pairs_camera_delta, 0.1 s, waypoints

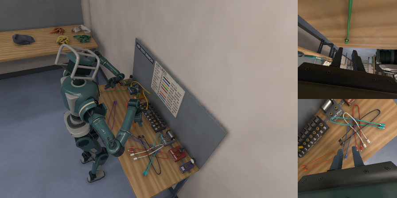R -58 175 1316, 18 70 69, -3 70 -71, 27. L -435 -120 1837, -80 45 40, 5 71 -70, 27. Base. Camera 1344, 13 -70 -70

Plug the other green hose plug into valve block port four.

R: position x=+0 y=-1 z=+0 rotation rx=+0.1 ry=-0.3 rz=-0.4 | L: position x=-32 y=+7 z=+8 rotation rx=+0.2 ry=-0.4 rz=-0.2 | base forward=+0 left=+0 turn_left=+0.0
